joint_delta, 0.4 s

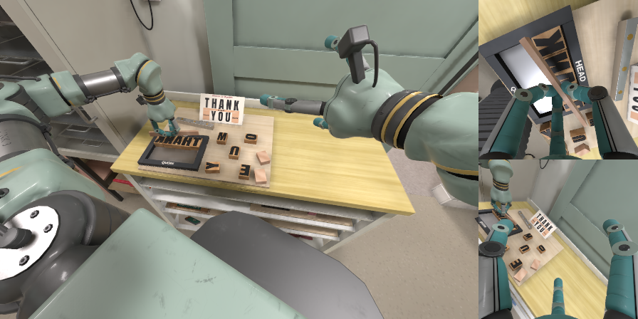R joints 115 28 -89 142 57 -70 -159, 413 81 379, 60 74 -29, 78 -63 0, 142, tips 0 -82 147, 71 41 147, -71 41 147. L joints 98 83 -102 103 -125 101 20, 403 524 92, 6 4 -100, 85 52 7, 5, tips 0 13 146, 5 -6 143, -7 -6 143. Torso joints 316. Base. Camera 91 41 546, 55 32 -77, 50 -87 0

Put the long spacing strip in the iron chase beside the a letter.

R499500500499500501499500 L466569494632475469633495t500490495i494507495m506506496 B500500500
